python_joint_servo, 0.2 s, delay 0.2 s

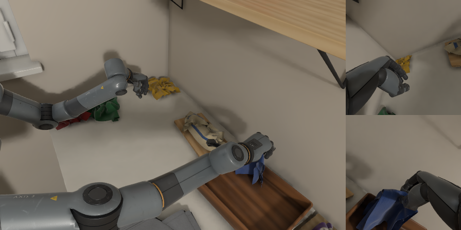R joints 75 31 -86 38 41 -9 59, 891 -161 141, 50 11 -86, 84 19 51, 0, tips 17 42 121, 24 57 124, 6 58 124, -13 53 121. L joints 25 22 -9 102 -9 -93 49, 630 331 124, 11 8 -99, -78 -61 -14, 10, tips 17 -33 124, 25 -60 125, 6 -60 125, -14 -61 121. Torso joints 586. Camera 405 -538 740, 31 70 -64, 92 -38 3
right.servo_j([1.312, 0.546, -1.503, 0.670, 0.711, -0.151, 1.029])
right.gripper.move(0.000)
right.move_thumb(0.017, 0.042, 0.121)
right.move_index(0.024, 0.057, 0.124)
right.move_middle(0.006, 0.058, 0.124)
right.move_ring(-0.013, 0.053, 0.121)
left.servo_j([0.435, 0.383, -0.149, 1.779, -0.149, -1.630, 0.849])
left.gripper.move(0.010)
left.move_thumb(0.017, -0.033, 0.124)
left.move_index(0.025, -0.060, 0.125)
left.move_middle(0.006, -0.060, 0.125)
left.move_ring(-0.014, -0.061, 0.121)
torso.move(0.586)

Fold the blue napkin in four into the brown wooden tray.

right.servo_j([1.359, 0.689, -1.623, 0.902, 0.748, -0.233, 1.114])
right.move_thumb(0.019, 0.055, 0.116)
right.move_index(0.023, 0.047, 0.120)
right.move_middle(0.006, 0.054, 0.122)
left.gripper.move(0.011)
left.move_index(0.025, -0.061, 0.125)
